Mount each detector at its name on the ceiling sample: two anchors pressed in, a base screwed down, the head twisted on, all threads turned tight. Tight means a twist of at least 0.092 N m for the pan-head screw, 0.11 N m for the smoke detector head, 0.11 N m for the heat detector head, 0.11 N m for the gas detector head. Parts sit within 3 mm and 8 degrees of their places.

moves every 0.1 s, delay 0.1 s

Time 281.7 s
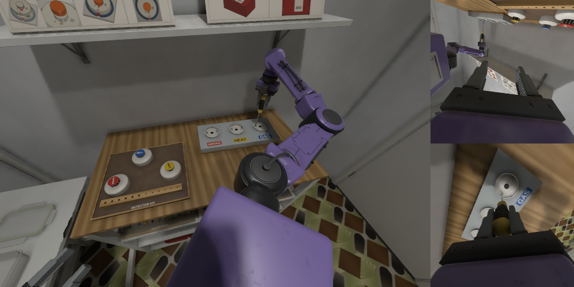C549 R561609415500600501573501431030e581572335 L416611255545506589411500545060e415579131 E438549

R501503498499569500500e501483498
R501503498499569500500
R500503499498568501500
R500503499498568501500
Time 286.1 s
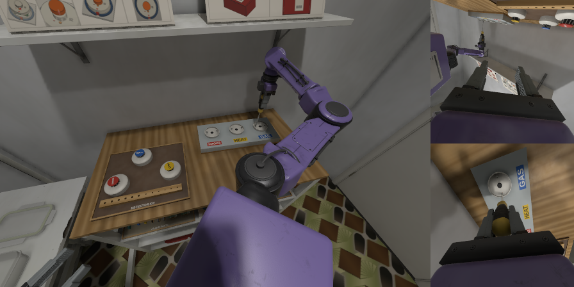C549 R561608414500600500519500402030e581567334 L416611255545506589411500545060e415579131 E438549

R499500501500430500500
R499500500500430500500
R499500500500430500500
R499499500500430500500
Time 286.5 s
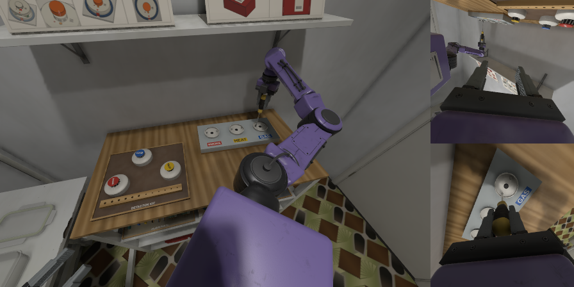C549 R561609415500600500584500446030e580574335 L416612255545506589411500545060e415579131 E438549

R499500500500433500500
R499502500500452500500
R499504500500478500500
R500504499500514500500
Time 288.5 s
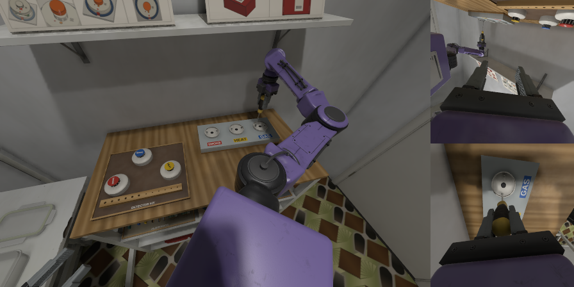C549 R561609415500600501538501408030e582569334 L416611255545506589411500545060e415579131 E438549

R500503499498567500500
R500503499498567500500
R500503498498567501500
R500502498499567501500e499484498
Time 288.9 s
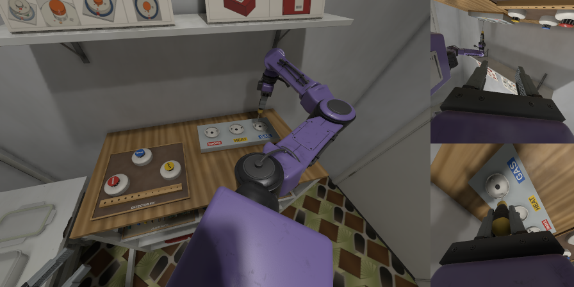C549 R561609414500600501464501407030e582563333 L416611255545506589411500545060e415579131 E438549

R499502499498567500500
R499502499498567500500
R498502499498567500500
R498502499499567500500
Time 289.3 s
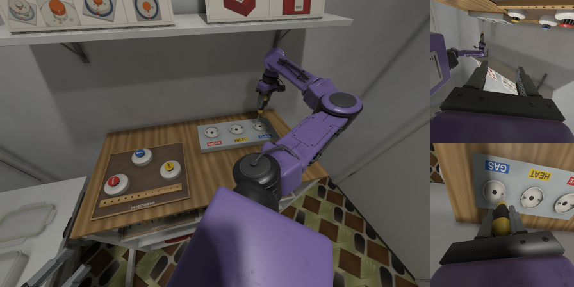C549 R561609414500600501410500457030e581558332 L416611255545506589411500545060e415579131 E438549

R498502499499567500500
R499502500499567501500
R499502501499567501500e491481502
R499502501498566501500
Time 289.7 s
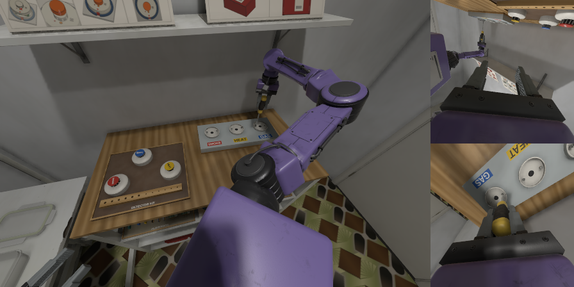C549 R561609414500600501405500532030e579550332 L416611255545506589411500545060e415579131 E438549

R498502501498566500500
R499502500499566500500
R499502500499567500500
R499501500499552500500
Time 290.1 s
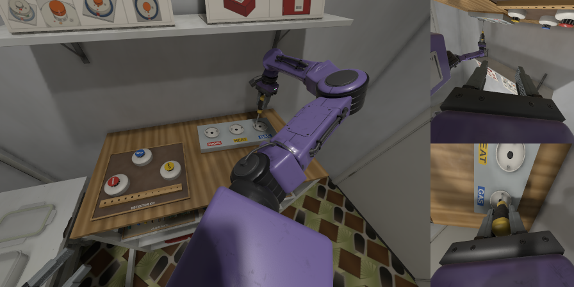C549 R560609414500600501453499588030e575543332 L416611255545506589411500545060e415579131 E438549

R499499500499527500500
R500498500499493500500
R500498499499463500500e509514500
R500498498499443500500
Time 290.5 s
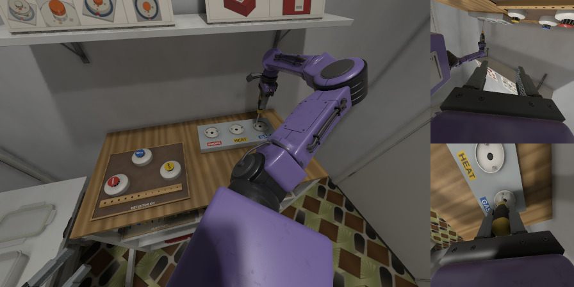C549 R560609414500600501491499600030e572539332 L416611255545506589411501545060e415579130 E438549

R500498498500433500500
R501499498499431501500
R501500499499430501500
R501500499499430500500e511526499
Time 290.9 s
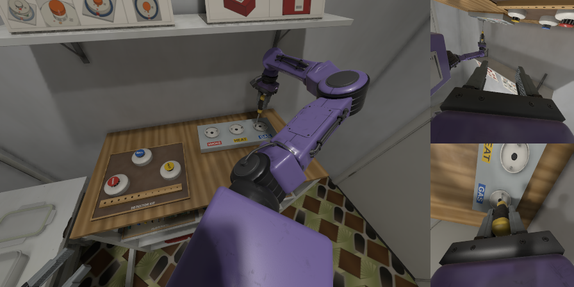C549 R560609414500600500429500570030e577546332 L416611255545506589411500545060e415579131 E438549

R501500499500430500500
R501500499500430500500
R501500500500430501500
R501500500500430500500
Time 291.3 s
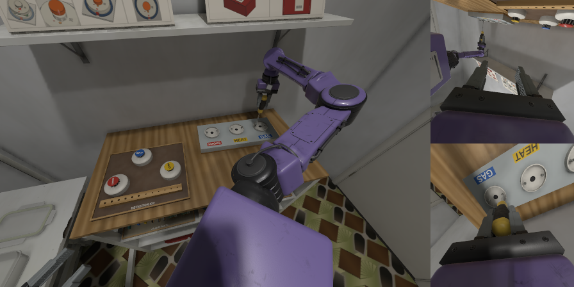C549 R561609413500600500400500497030e580554331 L416611255545506589411500545060e415579131 E438549

R501500500500430500500
R501500500500430500500
R501500501500429500500
R500500501500429500500e500524505
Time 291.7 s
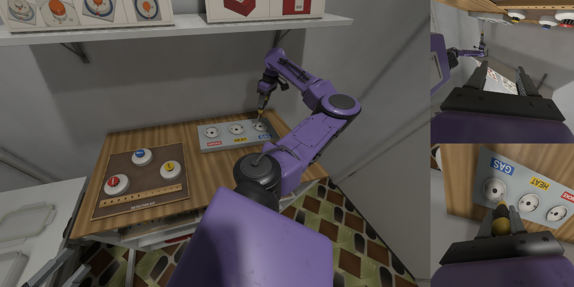C549 R561609414500600500433500425030e582561332 L416611255545506589411500545060e415579131 E438549

R500500501500429500500
R499500501500430500500
R499500501500430500500
R499500501500430500500
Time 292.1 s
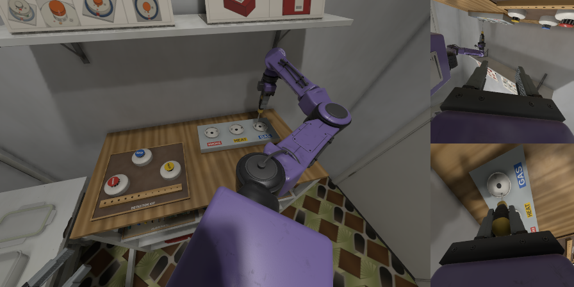C549 R561609414499600500509500400030e581568334 L416611255545506589411500545060e415579131 E438549

R499500500500430500500
R499500500500430500500
R499500500500430500500
R499500500500429500500
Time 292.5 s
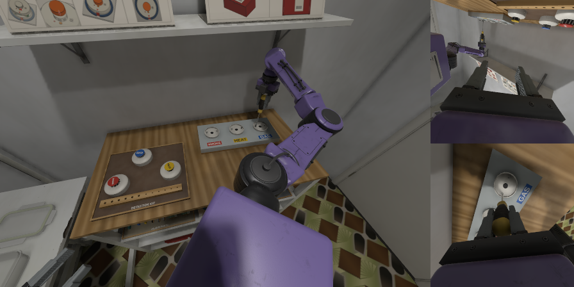C549 R561609415500600500578500438030e580574335 L416611255545506589411501545060e415579131 E438549

R499500500500429500500e494520505
R499501500500442500500
R499503500500464500500
R500504500500496500500
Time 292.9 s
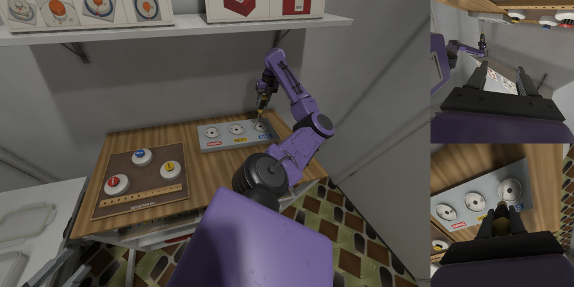C549 R561609415500600500599500513030e579579337 L416611255545506589411501545060e415579131 E438549

R501503499499529500500
R501502499499553500500
R501502499499566501500
R501502500499557500500
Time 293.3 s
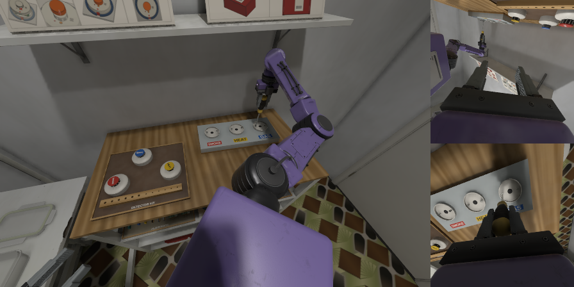C549 R561609415500600501600500498030e579579336 L416611255545506589411500545060e415579131 E438549

R501502500499537500500
R500502500
hold
hold
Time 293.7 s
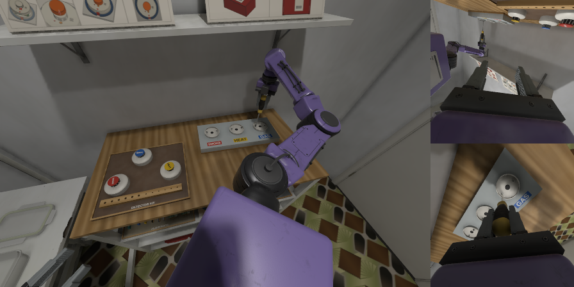C549 R561609415500600501587501450030e580575335 L416611255545506589411500545060e415579131 E438549

hold
R501502499499521500500
R501502499499543500500
R501502499498560500500
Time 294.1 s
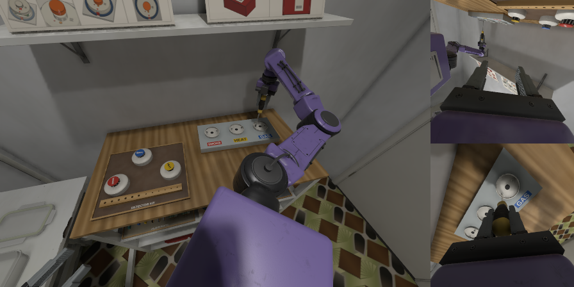C549 R561609415500600501584501446030e580574335 L416611255545506589411500545060e415579131 E438549

R501502499498565500500e501485498
R501502499498566500500
R500502498499567500500
R500502498499567500500
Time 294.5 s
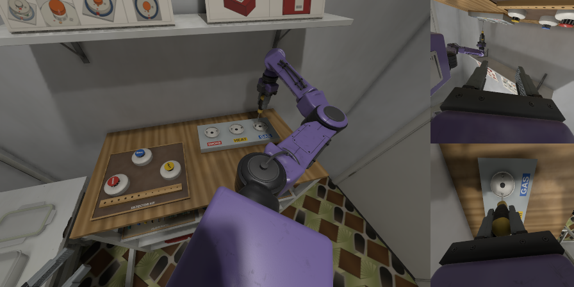C549 R561609415500600501530501404030e581570334 L416611255545506589411500545060e415579131 E438549

R500502498499567500500
R500502499498567501500
R500502499498567501500e498483499
R499502499498566500500
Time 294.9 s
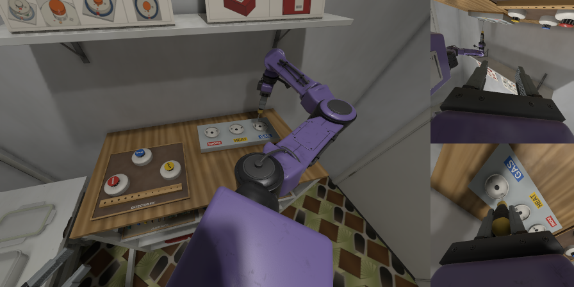C549 R561609414500600501455501411030e582563333 L416611255545506589411500545060e415579131 E438549

R498502499498566500500
R498502499498566500500
R499502499499567500500
R499502499499567500500
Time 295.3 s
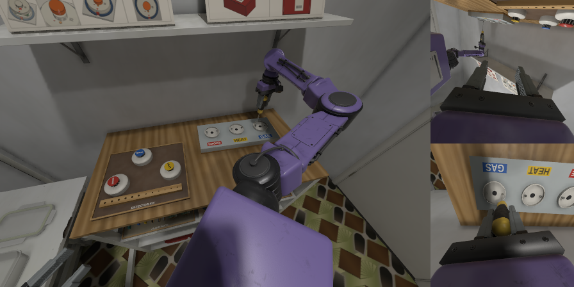C549 R561609414500600501406500466030e581557332 L416611255545506589411500545060e415579131 E438549

R499502499499566500500e494481500
R499502500499566500500
R499502500498566500500
R499502501498566501500
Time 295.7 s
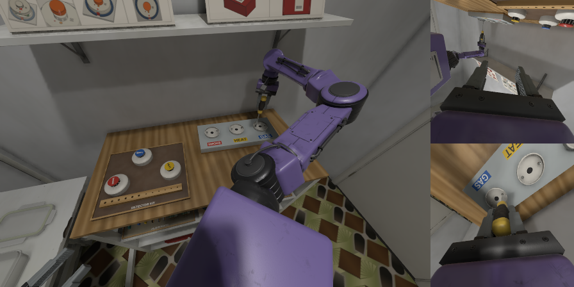C549 R561610414500600501409499541030e579551332 L416611255545506589411500545060e415579131 E438549

R499502501498566500500
R499502500499566500500e487480502
R499502500499562500500
R499500500
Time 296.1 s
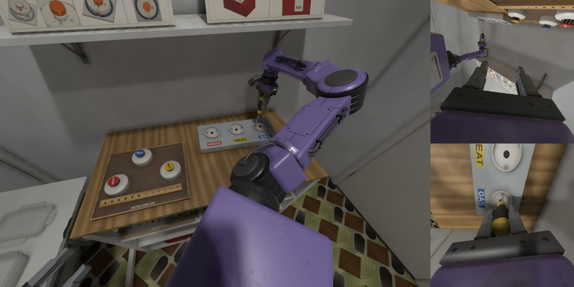C549 R560610414499600501462499592030e575543332 L416611255545506589411500545060e415579131 E438549

R499498500499511500500
R500498499499476500500
R500498499499451500500
R500498498499437500500e513522499
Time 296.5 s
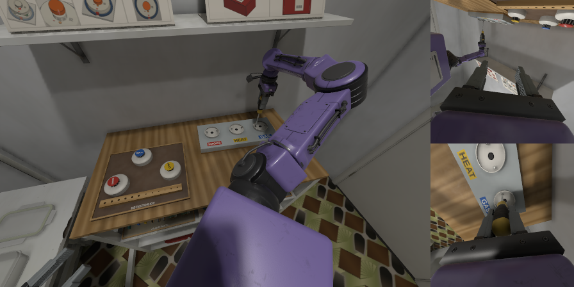C549 R560610414500600500487500599030e574541332 L416611255545506589411501545060e415579130 E438549

R500498498499432500500
R501499498500430500500
R501500499500430500500
R501501500500430500500
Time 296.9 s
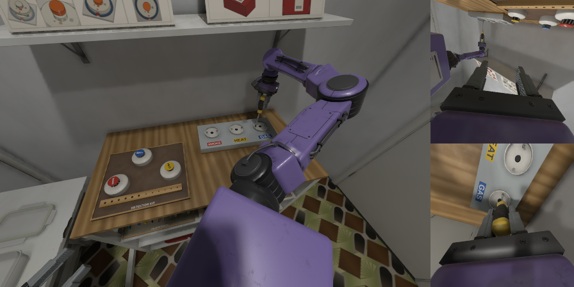C549 R560609414500600500422500563030e578548332 L416611255545506589411500545060e415579131 E438549

R501500500500430500500
R501500500500430500500e506524502
R501500500500430500500
R501500500500430500500
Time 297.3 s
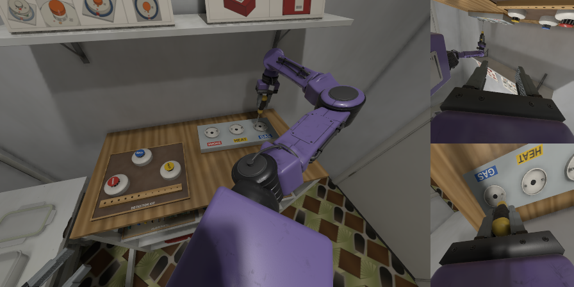C549 R561609414500600500401500487030e580555332 L416611255545506589411501545060e415579131 E438549

R501500500500429500500
R501500500499429500500
R500500500500429500500
R500500501500430500500e500523503
